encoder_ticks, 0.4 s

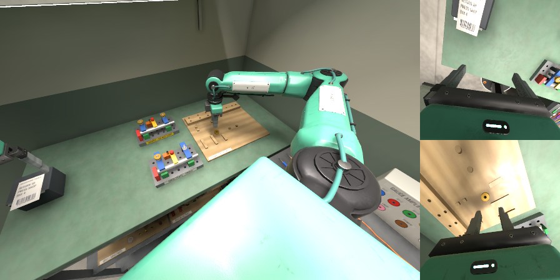R joints 88 73 -92 111 -92 86 -21, 514 -414 971, 0 0 -100, -86 50 0, 40. L joints 98 48 -87 105 -82 98 -123, 566 237 1093, 0 0 -100, 0 -100 0, 110. Torso joints 651. Base. Head -40 48. Camera 115 -51 1440, 51 -43 -75, -64 -77 0
3048,2874,1000,3309,998,3032,1804,40,3162,2599,1063,3243,1110,3158,652,110,651,0,0,2048,1595,2597

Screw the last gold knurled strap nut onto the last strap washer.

3007,2886,963,3280,964,2960,1728,40,3163,2599,1064,3243,1110,3159,652,110,651,0,0,2048,1595,2597
